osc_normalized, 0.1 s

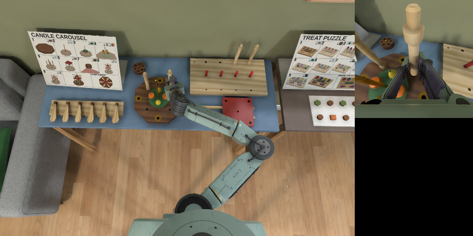R 841 106 127, 79 21 -57, 26 -97 0, 17. Base. Camera 251 56 1236, 33 1 -94, 2 -100 0

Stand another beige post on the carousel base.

[-0.004, -0.001, -0.019, 0.000, 0.000, 0.000, 0.85, 0.000, 0.000, 0.000]
